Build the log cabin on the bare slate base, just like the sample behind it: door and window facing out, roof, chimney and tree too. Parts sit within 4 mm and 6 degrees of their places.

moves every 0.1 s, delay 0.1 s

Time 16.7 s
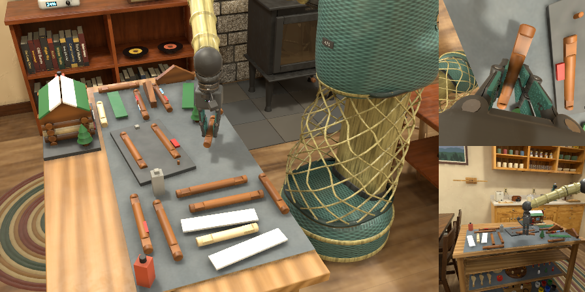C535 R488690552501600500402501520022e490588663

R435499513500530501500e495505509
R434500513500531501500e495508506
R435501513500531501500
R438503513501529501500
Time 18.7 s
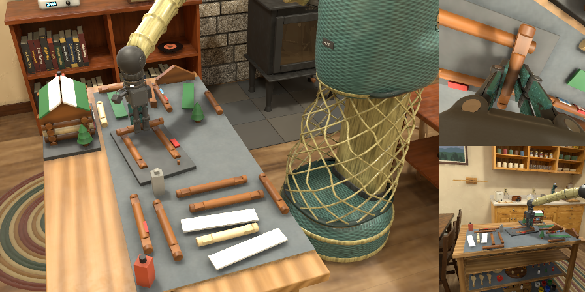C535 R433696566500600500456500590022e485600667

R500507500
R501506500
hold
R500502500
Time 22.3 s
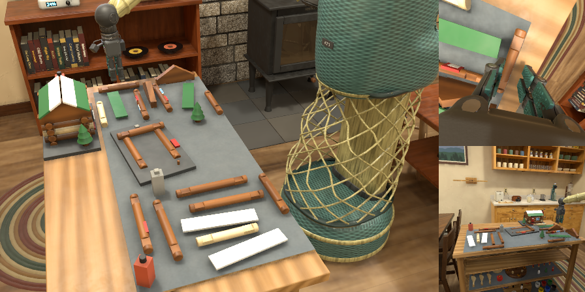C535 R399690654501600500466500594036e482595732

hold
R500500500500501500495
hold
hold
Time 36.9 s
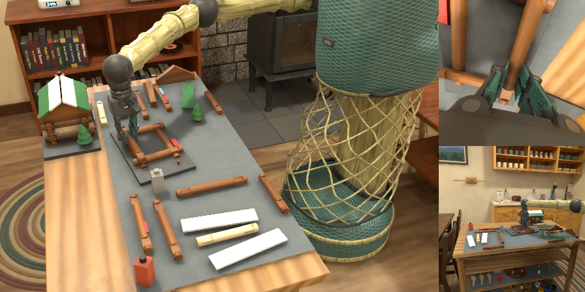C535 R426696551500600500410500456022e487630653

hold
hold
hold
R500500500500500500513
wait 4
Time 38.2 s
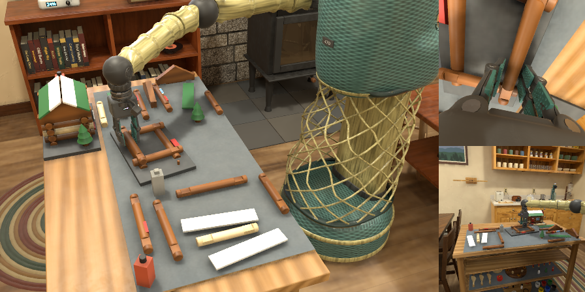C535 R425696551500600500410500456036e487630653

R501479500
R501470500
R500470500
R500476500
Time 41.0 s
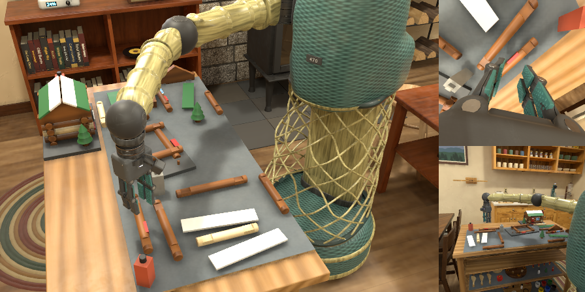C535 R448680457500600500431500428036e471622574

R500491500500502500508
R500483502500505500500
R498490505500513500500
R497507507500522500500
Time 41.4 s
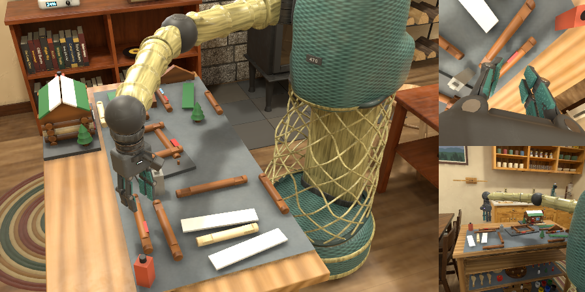C535 R448676457500600500426500432044e470620575

R495521508500526500500
R496528507500525500500
R498527505500518500500
R499521503500511500500
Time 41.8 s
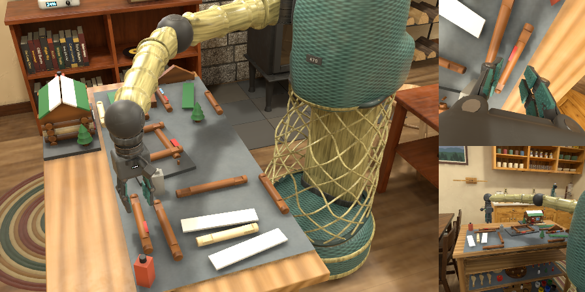C535 R446684460500600500408500460044e467623578

R500511502
R501503501500501500500
hold
hold
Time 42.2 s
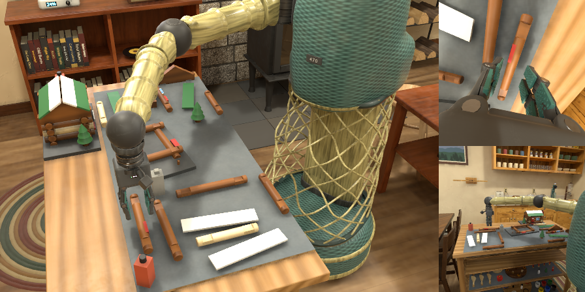C535 R446690461500600500405500470044e466626579

hold
hold
R500509501
R500519502
R500525502
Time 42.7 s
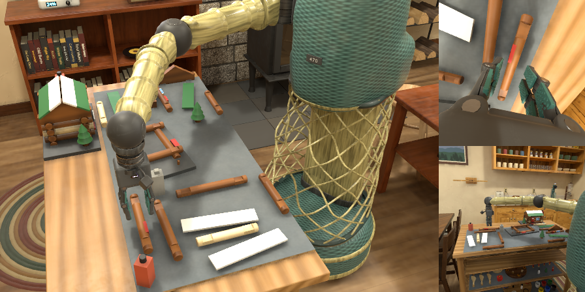C535 R446693462500600500405500470044e466628580

R500523501
R501517500
R501511500
R500505500
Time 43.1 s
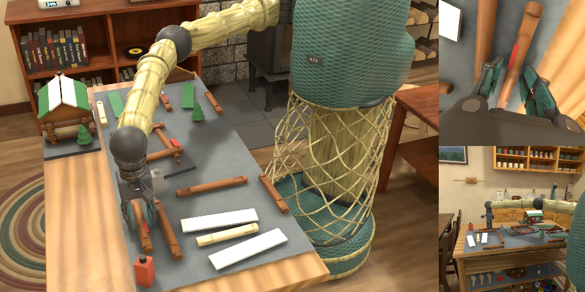C535 R446702462500600500405500470044e466632579

R500502500500500500472
hold
hold
hold
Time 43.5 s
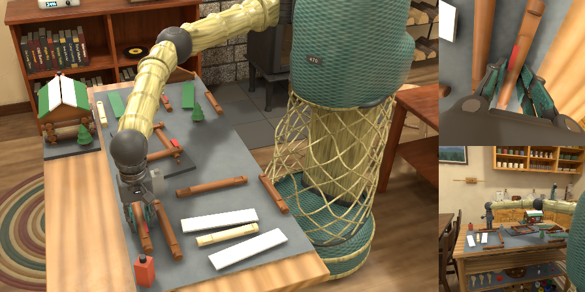C535 R446703462500600500405500470023e466632579

R500498500
R500491501
R500481502500500500490
R501467508
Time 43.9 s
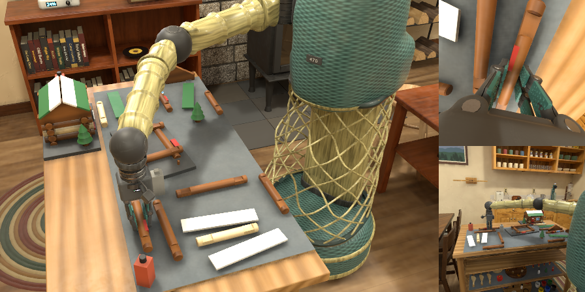C535 R446700462500600500405500470023e466631580

R501457516
R502457530500499500500
R503462543500497499500
R503472553501497499500e465487553
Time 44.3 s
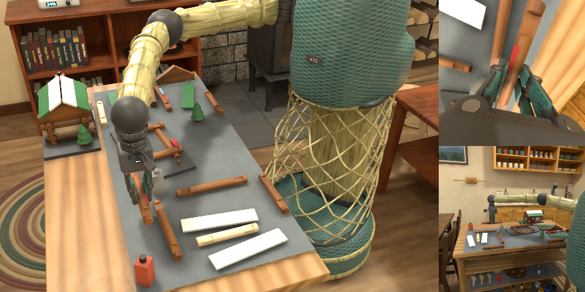C535 R447681474499600499405499468023e455619594

R503481558501498499500e467491555
R504489560501497499500e470493557
R504494562502497499500
R504499562502497499500
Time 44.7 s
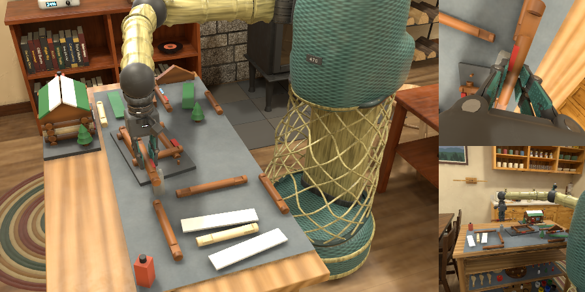C535 R449676497499600499407499464023e444616614

R504503561501497499500
R504505561501497499500
R505507561501498499500e486507557
R505511561501498499500
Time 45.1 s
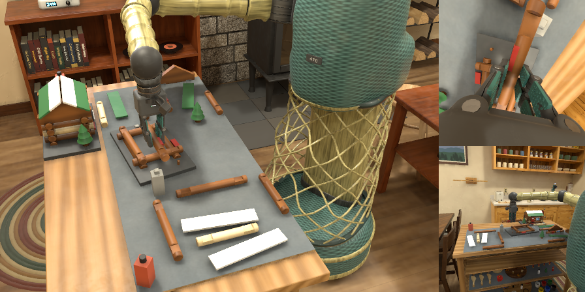C535 R452677524499600499408499460023e436615639

R504514559501497499500
R504517554501497499500
R504519546501498499500
R503519530
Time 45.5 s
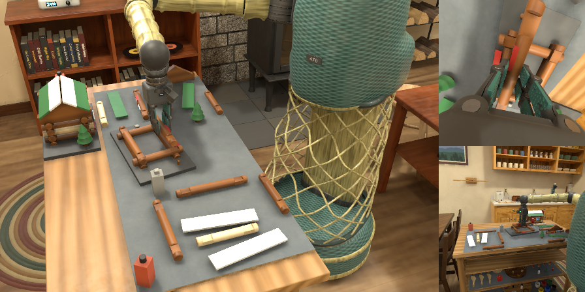C535 R454685550500600500410500456023e433619668

R501516516501499500500
R501510506
hold
hold
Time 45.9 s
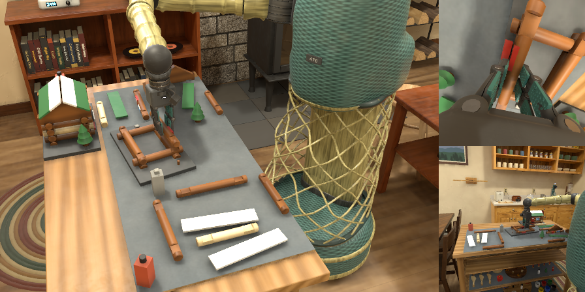C535 R455689554500600500410500455023e433621671

hold
R500506500
R499511501500501500500e500507500
R500512501e500508500
R500510500e500505500
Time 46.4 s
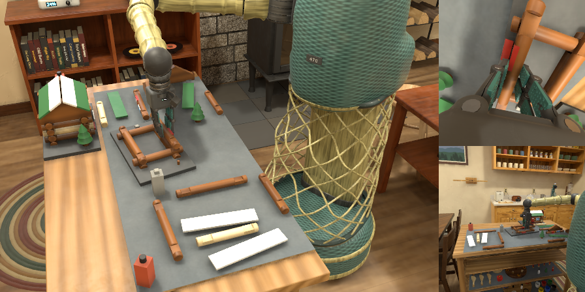C535 R455692555500600501410500456023e433622671

R500508500e500503499
R501506500e500503499
R501503500
hold
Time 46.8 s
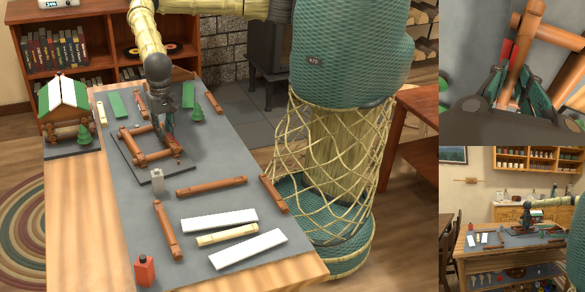C535 R455696555500600500410500456023e433624672

hold
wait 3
R501500499
hold
hold
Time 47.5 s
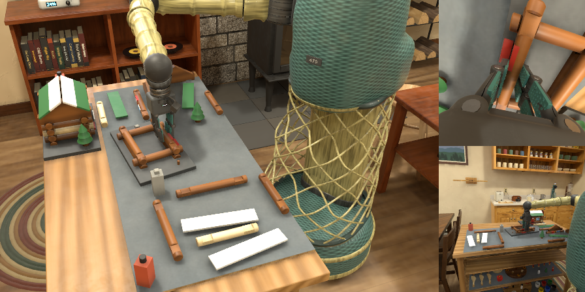C535 R455696555500600500410500456023e432624671

R501499500500500500513
hold
hold
hold
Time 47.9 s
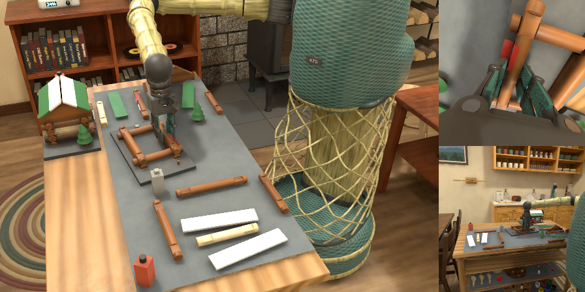C535 R455696555500600501410500456036e433624671

R500498500
R500491500
R501481499
R503467495500502500500
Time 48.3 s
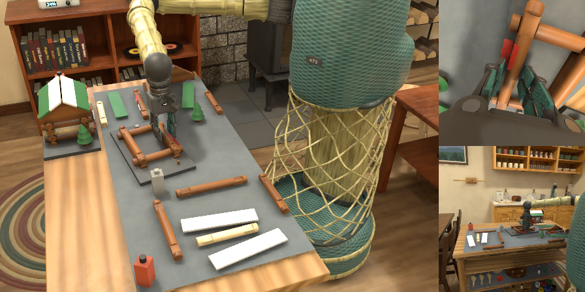C535 R455694555500600500410500456036e433622671

R506459487500506500500
R514469469500514500500e501489468
R523484451501522500500e503494446
R526496442501526500500e507493436
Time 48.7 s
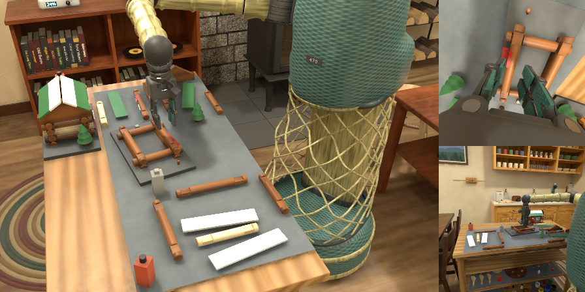C535 R459679545500600500404500471036e433617658

R527500441500527500495e510495438
R527501443499527500500e513498439
R527503443499527501500e516499440
R527505441500527501500e519500441
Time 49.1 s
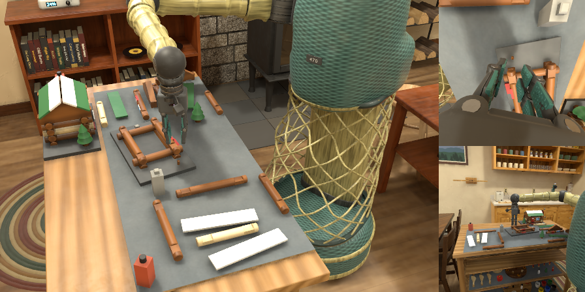C535 R469679519501600501401500512031e438615630

R527506441500527500500e522502442
R526506443499527500500e525501444
R526506444499527501500e528503445
R526506443499527501500
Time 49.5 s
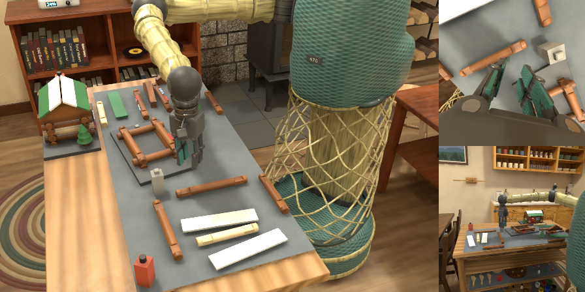C535 R480681493501600501414500551031e449616604

R527508442499527501500
R527509442499527501500
R526509443499526500500
R524510447499525500500
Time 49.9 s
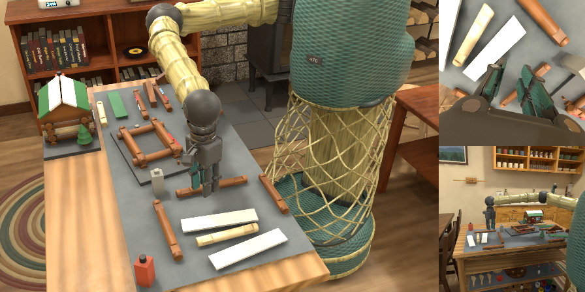C535 R490684471500600501438499578031e461617586

R521511453499522501500
R516510465499516501500
R510509478499510501500
R503506490498505501500
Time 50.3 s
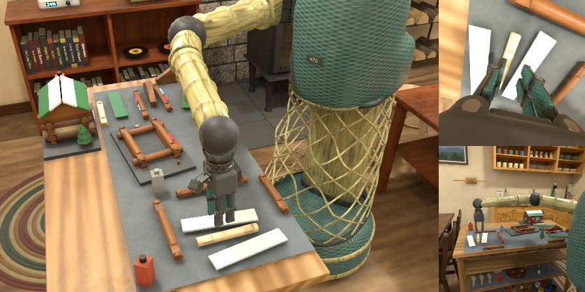C535 R499688450501600502466499594031e479621567

hold
hold
R500500501500500500500
R500501500
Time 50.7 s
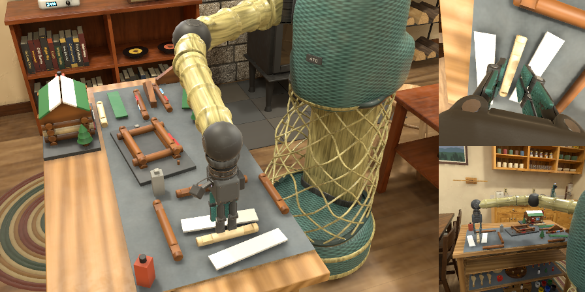C535 R500690448500600500470500595031e481622565

R499510501
R498519501
R498523501e499515500
R500522500e500516499
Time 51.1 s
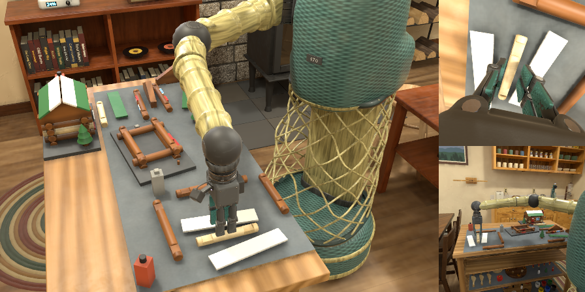C535 R499696448500600500470500595031e480626565

R501518500
R500512500
hold
R500502500500500500485
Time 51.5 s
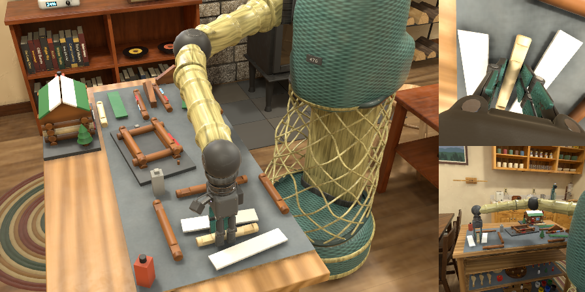C535 R499703448500600500470500595031e481629565

hold
hold
hold
R500498500
R500490501
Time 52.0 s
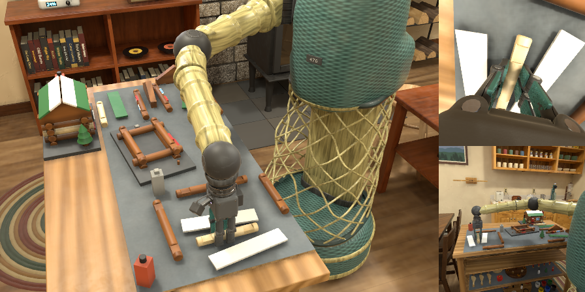C535 R499703448500600500470500595022e481629565

R499479503500500500490
R493466511
R486457521500499500500
R478460534
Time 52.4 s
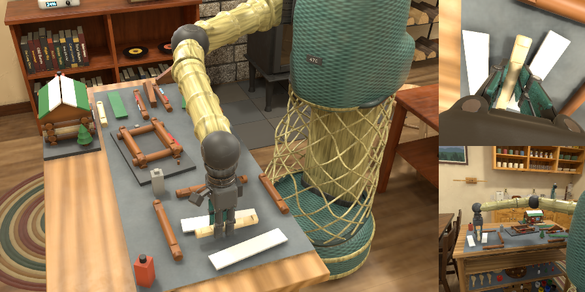C535 R498694450500600500470500595022e478624568

R472467545500498500500
R468477551501498499500
R466484554501498499500
R466490554501498500500e462495553
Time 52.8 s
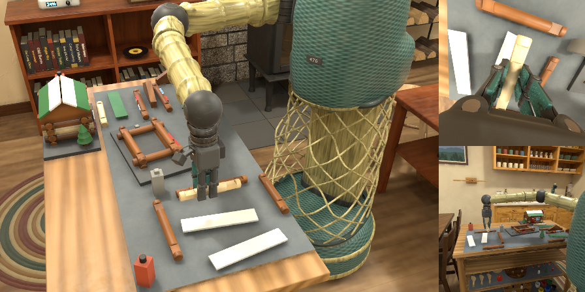C535 R485679471500600499467501594022e457613591

R466494555501498500500
R465498556501498499500
R465499556501498499500
R465500555501498499500e475502556
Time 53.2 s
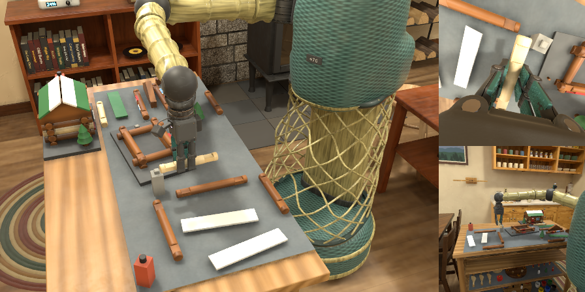C535 R471677496500600499464501593022e443612616

R466502555501498500500e478504557
R466504556501498500500e481504558
R465505556501498500500e484505558
R465506555501498500500
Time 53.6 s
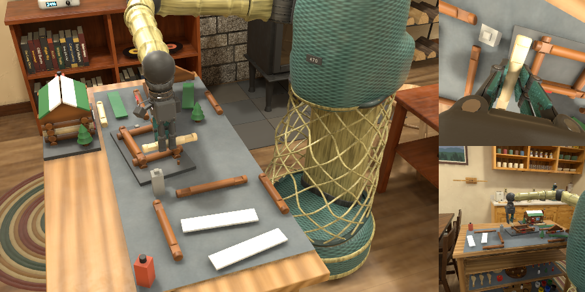C535 R456678521500600499461501592022e435614642

R466507555501498500500
R466508555501498500500
R467509554501498500500e496509556
R469509551501498500500e499509551
